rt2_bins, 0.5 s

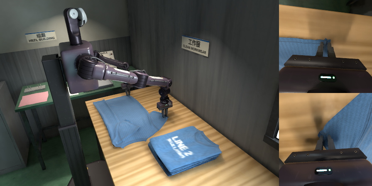R 586 -117 15, 1 0 -100, -100 -2 -1, 14. L 457 369 15, 0 0 -100, 100 2 0, 13. Base. Camera -28 -1240 842, 31 84 -44, 92 -38 -6

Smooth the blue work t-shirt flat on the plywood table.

0 123 128 127 127 129 128 242 123 128 127 128 128 128 255 128 128 128
